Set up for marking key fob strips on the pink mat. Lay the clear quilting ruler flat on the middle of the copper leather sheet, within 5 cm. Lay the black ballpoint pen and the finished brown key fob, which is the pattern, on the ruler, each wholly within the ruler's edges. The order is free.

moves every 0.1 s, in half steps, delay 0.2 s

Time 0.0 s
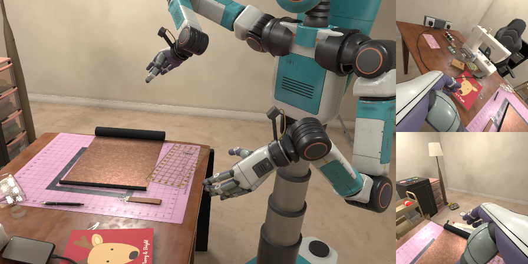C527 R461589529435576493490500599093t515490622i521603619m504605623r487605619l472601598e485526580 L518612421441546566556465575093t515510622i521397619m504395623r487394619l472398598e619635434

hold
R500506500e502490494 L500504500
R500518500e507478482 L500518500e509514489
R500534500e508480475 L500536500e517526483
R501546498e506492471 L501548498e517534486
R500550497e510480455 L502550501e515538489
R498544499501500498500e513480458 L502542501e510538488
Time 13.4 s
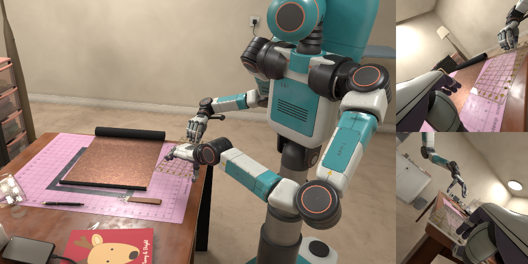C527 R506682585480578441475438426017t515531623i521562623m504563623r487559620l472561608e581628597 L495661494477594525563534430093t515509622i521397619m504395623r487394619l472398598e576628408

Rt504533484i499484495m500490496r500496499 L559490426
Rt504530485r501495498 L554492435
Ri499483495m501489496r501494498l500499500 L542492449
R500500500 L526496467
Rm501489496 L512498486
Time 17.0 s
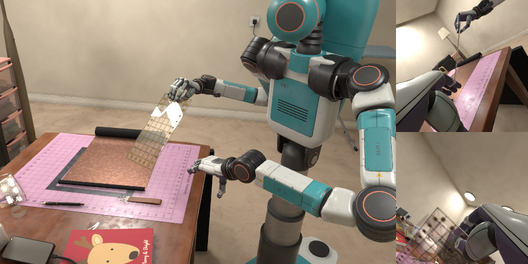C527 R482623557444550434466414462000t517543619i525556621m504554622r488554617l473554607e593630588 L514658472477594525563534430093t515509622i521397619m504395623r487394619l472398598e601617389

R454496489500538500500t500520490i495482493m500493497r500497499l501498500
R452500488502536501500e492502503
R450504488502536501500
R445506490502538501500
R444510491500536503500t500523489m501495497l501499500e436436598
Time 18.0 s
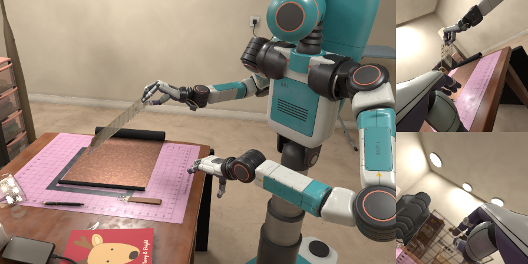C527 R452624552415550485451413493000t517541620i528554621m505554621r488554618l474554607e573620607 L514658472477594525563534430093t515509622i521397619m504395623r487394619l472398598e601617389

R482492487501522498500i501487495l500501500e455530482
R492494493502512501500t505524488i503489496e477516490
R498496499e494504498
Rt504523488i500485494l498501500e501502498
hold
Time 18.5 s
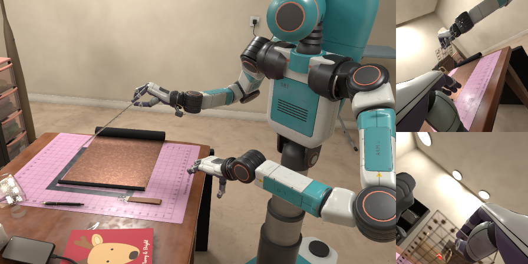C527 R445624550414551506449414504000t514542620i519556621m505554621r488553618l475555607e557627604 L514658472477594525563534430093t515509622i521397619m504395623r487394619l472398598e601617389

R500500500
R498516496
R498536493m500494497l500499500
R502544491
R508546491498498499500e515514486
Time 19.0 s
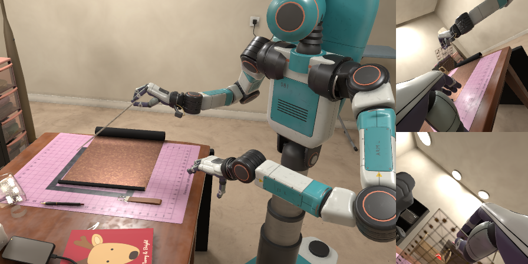C527 R444625549414551506449414504000t514543620i517556621m505554621r488553617l473556607e557628603 L514658472477594525563534430093t515509622i521397619m504395623r487394619l472398598e601617389

R522552493499498492500e521502497
R537560497499498483500e531494501
R543566500499498480500e536492502
R541570498499498480500e531492503
R535574499498498477500e523494501
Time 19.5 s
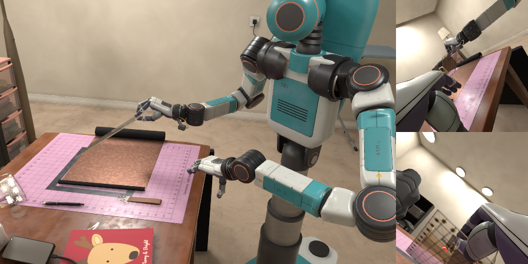C527 R449640547418556505444417504000t514542620i517555621m504554621r488553617l473555607e563630600 L514658472477594525563534430093t515509622i521397619m504395623r487394619l472398598e601617389

R533574499498498477500e517494502
R526568501499498480500e510496501
R518560500499500483500t505525487i503488496r500499500l500499500e503498500
R513554501499500486500
R510550501499498486500 L500500500
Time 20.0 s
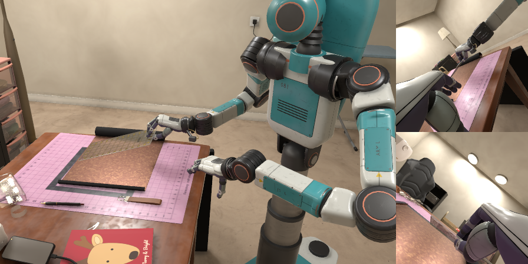C527 R459660547430571503429430503000t514540621i517553620m504554621r488553617l473555607e569629601 L514658472477594525563534430093t515509622i521397619m504395623r487394619l472398598e601617389

R507548501499498483500t503527485i500489496l500499500
R504544501499500483500
R502526501498500487500t502533483i499491497m500494498
R502510501
hold
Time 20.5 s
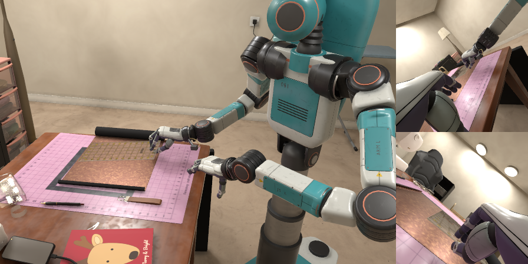C527 R461674547438578502422438502005t517533623i521552620m504554620r488552617l473553607e570630599 L514658472477594525563534430093t515509622i521397619m504395623r487394619l472398598e601617389

Rt502536481i499493497m500495499r500501501l500501500
hold
R503502503498500490500
R505502504498500487500t501528487i500494498m500496499
R503504503498498487500t500510497i500498499m500498499
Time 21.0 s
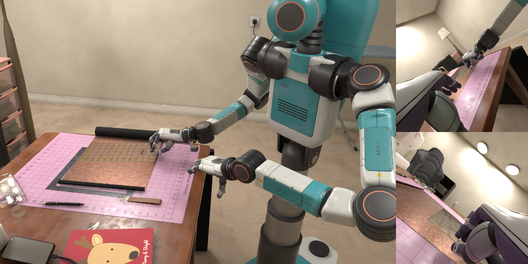C527 R462675547439579502421439503006t516533623i520553621m504555621r488553618l473554607e570631599 L514658472477594525563534430093t515509622i521397619m504395623r487394619l472398598e601617389

R500506503499498489500t501500500i500499500m500499500
R499506502498500487500t501500500i500499500m500500499
R497502500499500486500
R500498500499500486500t500502499i501500500m500501500r500501499l500501500
R502498501499500486500t500500499i500502501m500502501r500503500l500503500
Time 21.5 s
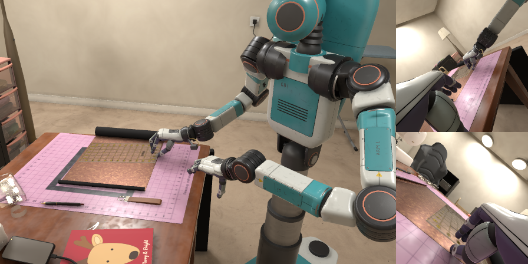C527 R462677548445584501416445503011t516529624i520554621m504556620r488553618l473554607e567628601 L514658472477594525563534430093t515509622i521397619m504395623r487394619l472398598e601617389

R503498500499500483500t500498498i500507501m500507501r500507500l500507501
R503496500500500482500t499497498i499513502m500512502r500511501l498513501
R508496499500500484500t499497497i500513501m500511501r500511501l500510500e469476521
R514500499499500486500t499499499i500507501r499508501l501506500
R517500499501500487500t499501500m500502501l501505500
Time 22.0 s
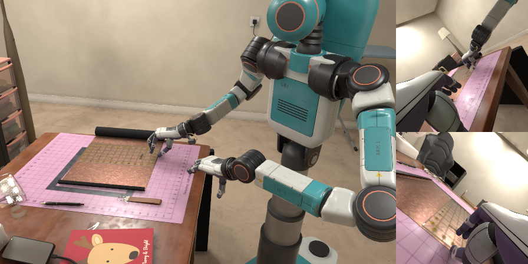C527 R463676547458591501409458503024t516526622i520564623m504565622r488562619l472564608e560623606 L514658472477594525563534430093t515509622i521397619m504395623r487394619l472398598e601617389

R520496499501500490500t500500501i501501500m500501501r500503500l500505500
R523484498t500497501i501505500m500504501r500506500l500507500
R521468500t500493500i500509500m500508500r500509500l500509499
R511452502t500490500i500511500m500511500r500511500l500509499
R503446503m500507500l500508499e490470518
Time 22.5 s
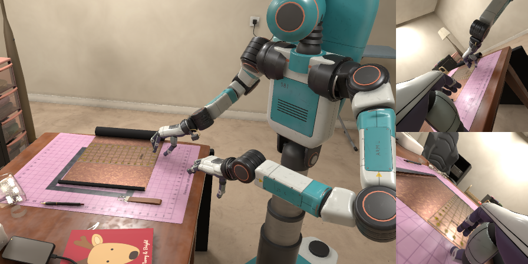C527 R469674547466594501406466503032t515524622i521571624m504572623r488571619l473573608e557619610 L514658472477594525563534430093t515509622i521397619m504395623r487394619l472398598e601617389

R504448501i500505499e490470518
R510456498i500502499e497478513
R510474498e500490506
Ri500499500e502498501
Ri500499500
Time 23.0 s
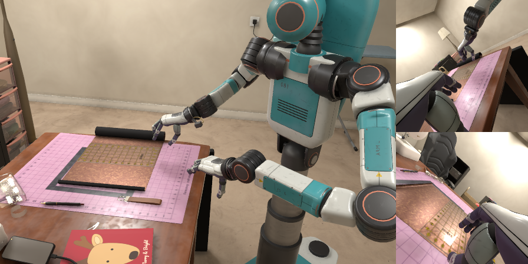C527 R471661547466594501406466503050t515515622i521581623m504580623r488580619l473582606e557612614 L514658472477594525563534430093t515509622i521397619m504395623r487394619l472398598e601617389

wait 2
Rt500497500i499503499m500496499r500499500
Rt500490501i498511499m500482493r500487497l500495501
Rt500482501i496519497m501467481r501467486l503476498
R500498500t500482500i495519496m502467473r503458469l507459485
Rt500484499m502476476r503467467l508460470
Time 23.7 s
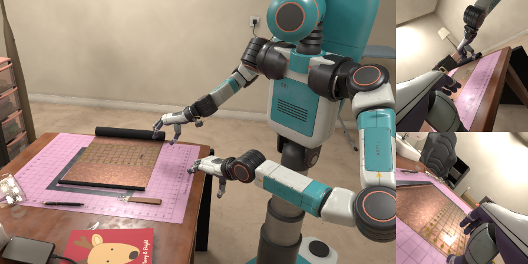C527 R471661547466594501406466503054t515509623i520587623m504569620r488573618l473579607e557612614 L514658472477594525563534430093t515509622i521397619m504395623r487394619l472398598e601617389

Ri498506498l505475470
Rm501494492l503490481
Rm500497493l502496489
R500500497500498500500t500501500i500498501r501498494l502498494
R493506486501490498500t500505500i500495502m500499497
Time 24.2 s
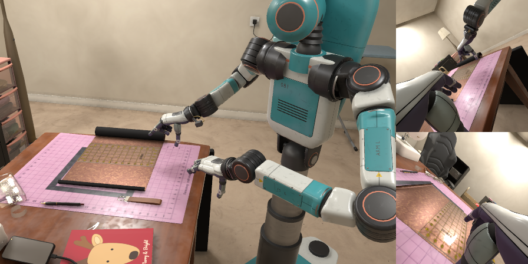C527 R471661547466594501406466503065t515490622i515603619m506538591r491533583l480534576e557612614 L514658472477594525563534430093t515509622i521397619m504395623r487394619l472398598e601617389

R488514474503482497500t500509500i500492502l501500498
R482518460504474495500t500511500i500491503
R481518452505468494500t500510499i499491500
R485512447507466492500t500510494i499491495
R492506445507466492500t500511488i500491490e419468501
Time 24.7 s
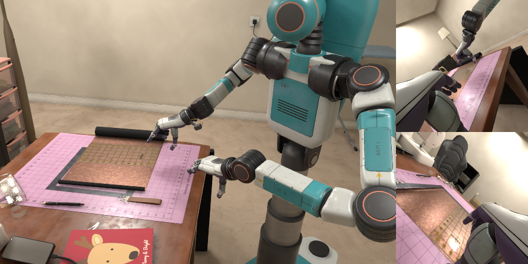C527 R468664540469595498406469487050t515500622i515594621m506536587r492532578l482532570e550611615 L514658472477594525563534430093t515509622i521397619m504395623r487394619l472398598e601617389

R497498445504466493500t500509487i501490486e422462498
R503494444504466493500t501509489i502490488e426462494
R504494443505466494500i501494493e423462488
R502498443505466494500t501505497i501497497
R497502445504466493500t501505498i501497499
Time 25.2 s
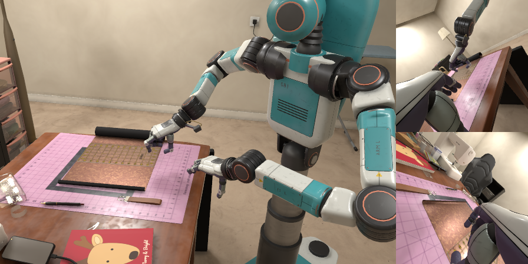C527 R467665525476597495414477455027t516516608i516578607m506536587r492532578l482532570e529602614 L514658472477594525563534430093t515509622i521397619m504395623r487394619l472398598e601617389

R495504445504466493500t500504499i501494498m500500499r500499499
R492506445507466492500t500501500i500499500m500500499
R491506447507466492500t500502500i500498500
R491506447504466493500t500500499i499501501m500500501
R492506445504466493500m500500501
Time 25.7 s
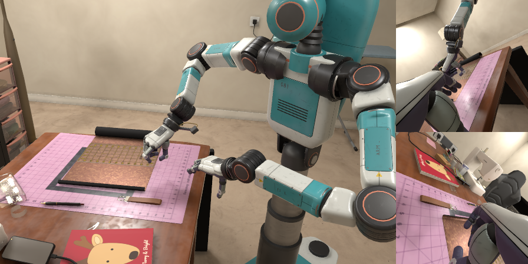C527 R466667509485599494432485429019t516521605i517574605m506536586r492531578l482532570e507593606 L514658472477594525563534430093t515509622i521397619m504395623r487394619l472398598e601617389

R492504445505466494500i500501500
R490504444505466494500
R492506442504466493500
R493506444504466493500
R492506445505466494500
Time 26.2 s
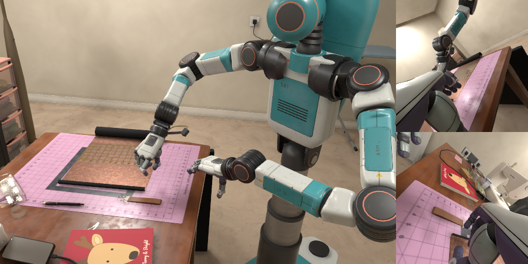C527 R464669494493600496457493410019t516521605i517574605m506536587r492531578l482532570e499601596 L514658472477594525563534430093t515509622i521397619m504395623r487394619l472398598e601617389

R493508447504468495500
R494516452504472495500
R496526459503478497500
R496532468501488498500
R497534479501494498500
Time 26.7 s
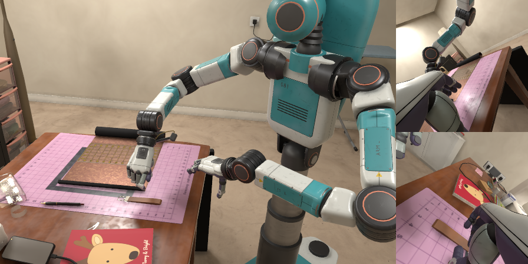C527 R462673480500600499485499401019t516522605i517574605m506536587r492531578l482532570e492611581 L514658472477594525563534430093t515509622i521397619m504395623r487394619l472398598e601617389

R499520492
hold
R500500500
R500500500
hold
R503506497
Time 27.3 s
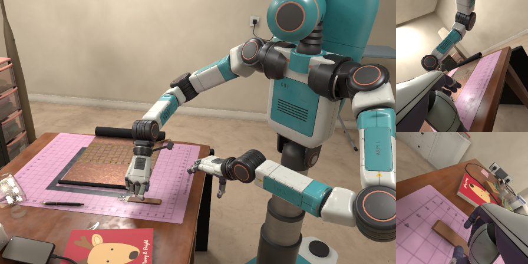C527 R462678476501600500489500401019t516522605i517574605m506536587r492531578l482532570e491617575 L514658472477594525563534430093t515509622i521397619m504395623r487394619l472398598e601617389

R504516493
R505520494
R503518497
R500516500
R500516500
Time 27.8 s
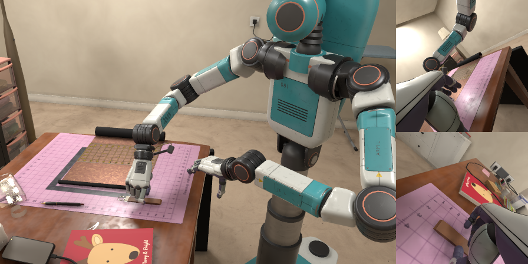C527 R463682475501600500489500401019t516522605i517574605m506536587r492531578l482532570e492618573 L514658472477594525563534430093t515509622i521397619m504395623r487394619l472398598e601617389

R503510500
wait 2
Rt501501500i500499501
Rt501505500i500496501
Rt501505499
Ri500495500
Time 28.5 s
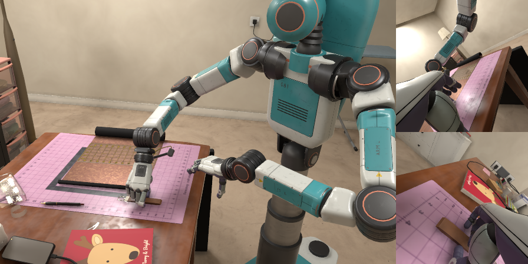C527 R463684475501600500489500401019t517522605i517574605m506536587r492531578l482532570e492620573 L514658472477594525563534430093t515509622i521397619m504395623r487394619l472398598e601617389

Rt500502500i501495500
Rt500502500i501495500
Rt500502500i501495500
Rt500502500i500495500
Rt500502500i500495500
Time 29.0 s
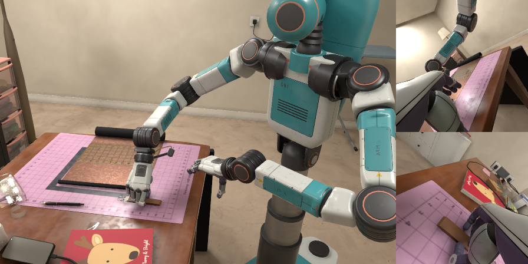C527 R463684474501600499489500401011t517527604i518569605m506536587r492531578l482532570e492620573 L514658472477594525563534430093t515509622i521397619m504395623r487394619l472398598e601617389

Rt500503500i500495499
Rt500499499i500499499
Rt501502498i501497498m500499497r500500497l501500498
Rm500498496r500499496l502499496
Rt500504499i500496499m500498496r500499496
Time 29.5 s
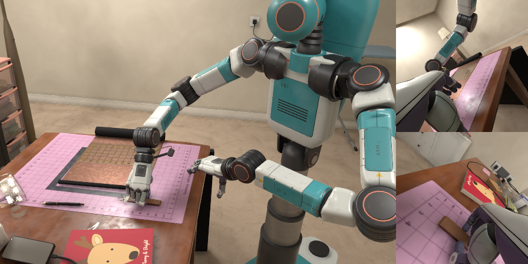C527 R463684474501600500489500401007t517529604i518565605m506536587r492531578l482532570e492620573 L514658472477594525563534430093t515509622i521397619m504395623r487394619l472398598e601617389

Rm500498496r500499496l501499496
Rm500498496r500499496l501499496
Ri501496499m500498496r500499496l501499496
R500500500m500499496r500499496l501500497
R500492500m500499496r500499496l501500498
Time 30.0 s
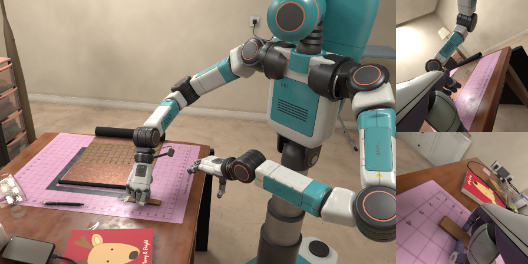C527 R463684475501600500489500401005t518530604i518565605m506534581r492530573l483531564e492620573 L514658472477594525563534430093t515509622i521397619m504395623r487394619l472398598e601617389

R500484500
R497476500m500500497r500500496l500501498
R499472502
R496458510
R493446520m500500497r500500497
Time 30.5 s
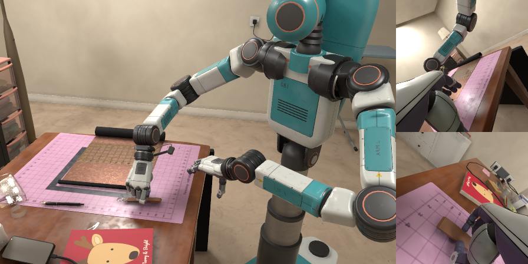C527 R463681475501600500489500401003t518530604i518564605m507532576r492529569l483530560e492619573 L514658472477594525563534430093t515509622i521397619m504395623r487394619l472398598e601617389

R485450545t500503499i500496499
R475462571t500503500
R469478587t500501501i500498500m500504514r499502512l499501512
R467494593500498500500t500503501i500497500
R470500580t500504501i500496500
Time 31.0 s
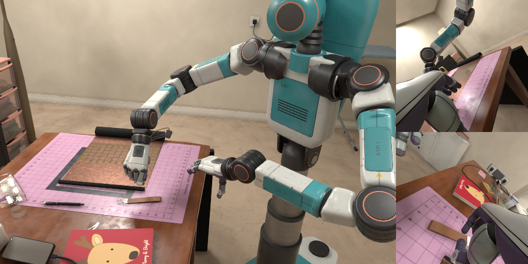C527 R459670485500600500489500401000t517534603i519559603m507532572r492529566l483531559e491609583 L514658472477594525563534430093t515509622i521397619m504395623r487394619l472398598e601617389

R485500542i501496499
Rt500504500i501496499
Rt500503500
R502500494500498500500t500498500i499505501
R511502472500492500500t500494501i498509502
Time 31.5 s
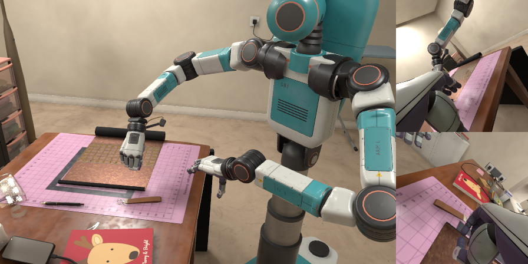C527 R453669500500600500490500400000t517538604i520554603m507536587r491531578l482532570e493599592 L514658472477594525563534430093t515509622i521397619m504395623r487394619l472398598e601617389

R517504446500484500500t500490500i498512502
R523506422500476500500t499491499i498511502
R528508413502474501500t499490500i499511501
R524518426502478501500t499493500
R519526445499484502500
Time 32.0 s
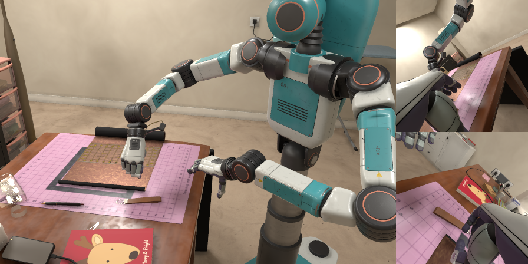C527 R457670489501600500502500400005t517531604i518565605m507536587r491531578l482532570e491607584 L514658472477594525563534430093t515509622i521397619m504395623r487394619l472398598e601617389

R513534464t500498500
R508534478500496500500
R504520490
hold
hold
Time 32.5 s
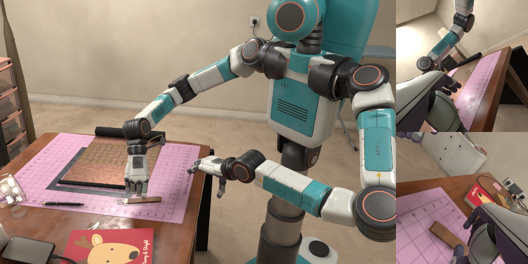C527 R461678475500600500515500401016t517524604i517573605m507536587r491531578l482532570e489617571 L514658472477594525563534430093t515509622i521397619m504395623r487394619l472398598e601617389

R502500501
hold
hold
R500506500
R500516500
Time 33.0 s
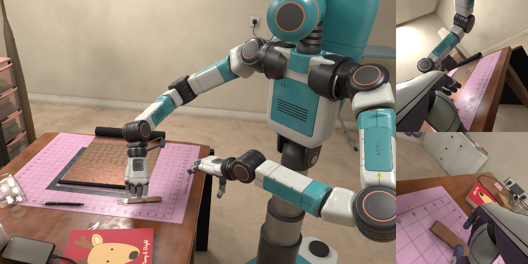C527 R461679475500600500515500401016t517524604i517573605m507536587r491531578l482532570e490618570 L514658472477594525563534430093t515509622i521397619m504395623r487394619l472398598e601617389

R500520500
R500518500
R502516501
R502516501
hold
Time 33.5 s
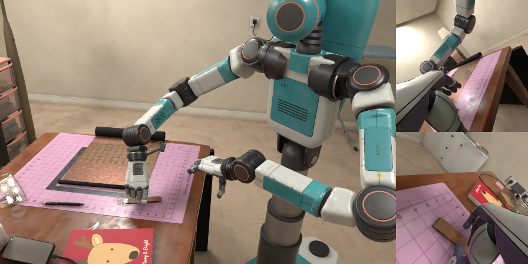C527 R461683475500600500515500401016t517524604i517573605m507536587r491531578l482532570e490619569 L514658472477594525563534430093t515509622i521397619m504395623r487394619l472398598e601617389

hold
Rt501502500i500498500
Rt501505500i500496500
hold
Ri500496500
Rt500502500i500496500
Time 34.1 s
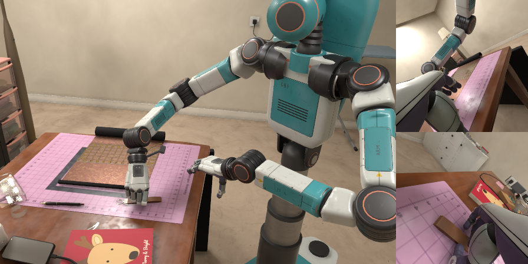C527 R461684475500600500515500401014t517525604i517571605m507536587r491531578l482532570e491620569 L514658472477594525563534430093t515509622i521397619m504395623r487394619l472398598e601617389

Ri500496500
Rt500502500i500496500
Rt500503500i500496500
Rt500499499i500499500
Rt500501499i500497499m500499498r500500497l501500499
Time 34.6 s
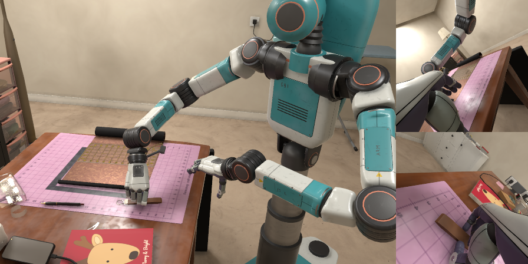C527 R461684475500600500515500401007t517529604i518566605m507536587r491531578l482532570e491620569 L514658472477594525563534430093t515509622i521397619m504395623r487394619l472398598e601617389

Rt501502498m500498496r500499496l502499496
Rt501504499i501496499m500498496r500499496
Ri501496499m500498496r500499496l502499496
Rt500504499m500498496r500499496l501499496
Rm500498496r500499496
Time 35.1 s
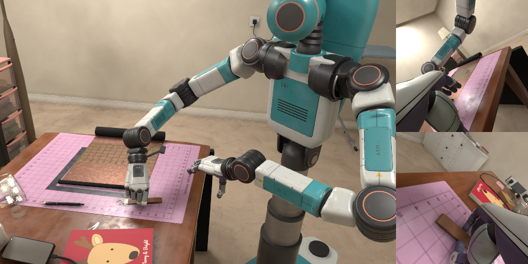C527 R461684475500600500515500401006t518529604i518565604m507535584r491530575l483531567e491620569 L514658472477594525563534430093t515509622i521397619m504395623r487394619l472398598e601617389

Rm500499496r500499496l501500497
R502492501m500499496r500499496l501500498
R502484501
R498476499t500504498i500495498m500500497r500499496l500501498
R499470502
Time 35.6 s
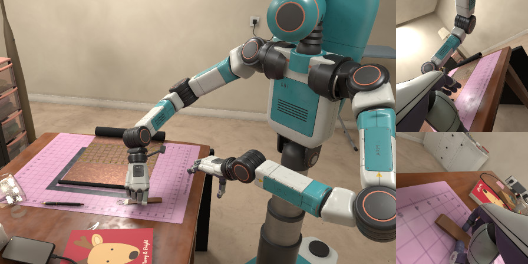C527 R462684475500600500515500401004t518530604i518565605m507533578r492529571l483530562e491620569 L514658472477594525563534430093t515509622i521397619m504395623r487394619l472398598e601617389

R498456509t500505498m500500497r500500497
R492448522500502500500
R482450548500504500500
R474462573500506500500r500501498l501500500
R469480587498506499500
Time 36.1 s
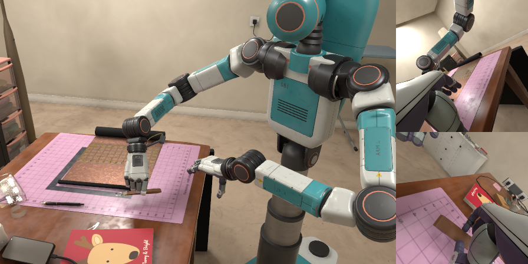C527 R460674477500600500514500401003t517530605i518564604m507532574r492528567l483531559e489615573 L514658472477594525563534430093t515509622i521397619m504395623r487394619l472398598e601617389

R467494593498506499500
R466498595500508500500
R466498595500508500500
R466500595500506500500
R466500595501506498500e510444535
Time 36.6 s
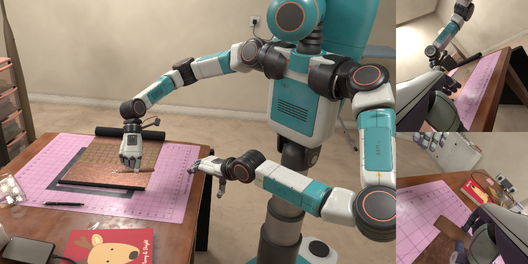C527 R452669501500600499508500400003t517530605i518564604m507532573r492529567l483531559e492602589 L514658472477594525563534430093t515509622i521397619m504395623r487394619l472398598e601617389

R466498595501508498500e509446529
R466498595502508501500
R467500596502506501500
R467500596500506500500
R467500593501508498500
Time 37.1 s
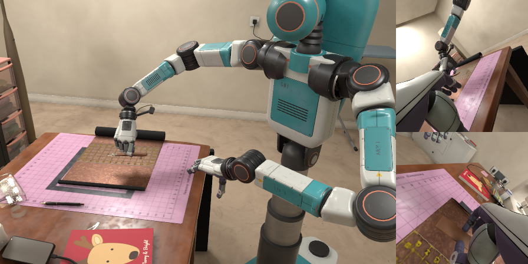C527 R442669527500600500501500400003t517530605i518564604m507532573r492529567l483531559e496588598 L514658472477594525563534430093t515509622i521397619m504395623r487394619l472398598e601617389

R468502589501508498500
R474516576500506500500
R480532557
R487544536
R493546520
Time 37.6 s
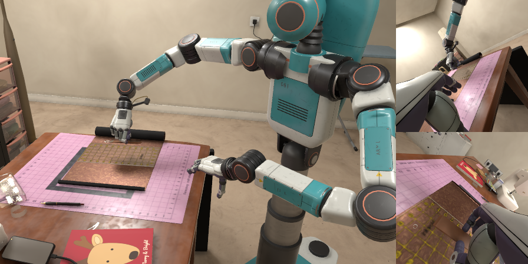C527 R433670552500600499495499400003t517530605i518564604m507532573r492529567l483531559e497584601 L514658472477594525563534430093t515509622i521397619m504395623r487394619l472398598e601617389

R498538509
R500526503
R500518500
R500514500t500504498i500498500
R500508500t500501500i500499500
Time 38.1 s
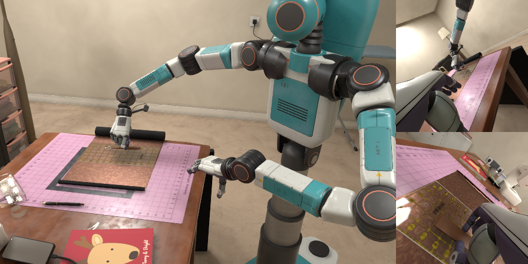C527 R431681557500600499494499400003t517530605i518564604m507532573r492529567l483531559e497595598 L514658472477594525563534430093t515509622i521397619m504395623r487394619l472398598e601617389

Rt500499501i500500499r500500499
Ri500500499r499500500
R502504501500502500500t500498500r499500500
Rt500498500i500501500r500500499
Rt500496500i500503500r500500499
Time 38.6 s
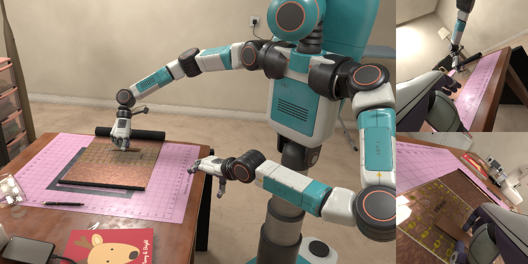C527 R431683557500600500495500400004t517530605i518566605m507532573r492529567l483531559e497597597 L514658472477594525563534430093t515509622i521397619m504395623r487394619l472398598e601617389

Rt499492502i499507501m500501505r500500503l500500504
Rt500495500m500502509r500502505l500499505
Rm500503509r500501506l499501508
Ri500501500m499503508r499502505
Rm499502505l500501505
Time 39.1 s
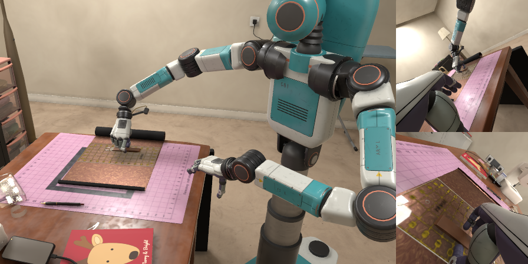C527 R431683557500600500494500400015t517523606i517571605m507533577r492529570l483531561e497597597 L514658472477594525563534430093t515509622i521397619m504395623r487394619l472398598e601617389

Rr499501503l500501504
Rm500501502l500501504
Rr500500502
R501496498t500502499i500498500
R501482498i500499500
R498466499t500504499i500496499m500499498r500499498l501500499
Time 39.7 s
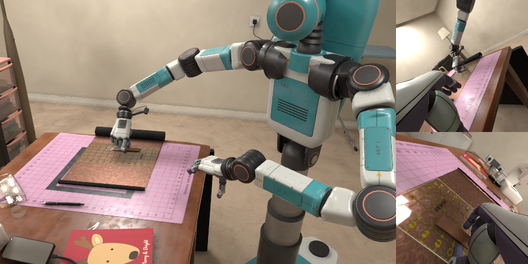C527 R431683557500600500494500400017t517523605i517572605m506536586r491532577l482532570e498597597 L514658472477594525563534430093t515509622i521397619m504395623r487394619l472398598e601617389

R497452492t500504499i501496499m500498496r500499496l502499496
R493448481500500503500t500502500i500498500m500500501r501500500l501500501
R482454453501498508500t500501500i500498500m500501501r500500501l500500501
R474468427501498511500t500499501i500500501m500502503l500501503
R468484412501498514500t500499500i500498500m500501501
